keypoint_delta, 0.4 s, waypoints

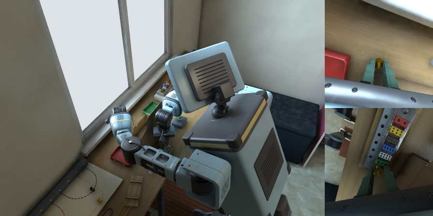R -2 1100 919, -1 100 0, -99 -1 -13, 25. L -237 1139 995, 1 100 -1, 39 0 92, 18. Base. Camera 1941, -1 67 74, 100 1 0

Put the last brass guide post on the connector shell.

R500500500476500497525500503 L500501500493499484507499516 B500499500
